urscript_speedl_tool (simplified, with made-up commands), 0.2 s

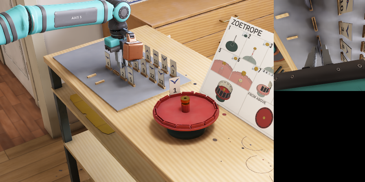R -122 809 1601, 0 100 0, 84 0 54, 16. Camera 888, -4 51 86, 100 8 0

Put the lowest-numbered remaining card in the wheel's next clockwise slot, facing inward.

speedl(in_tool([0.003, 0.000, 0.036, 0.00, 0.00, 0.00]), a=5)
rq_move(217)
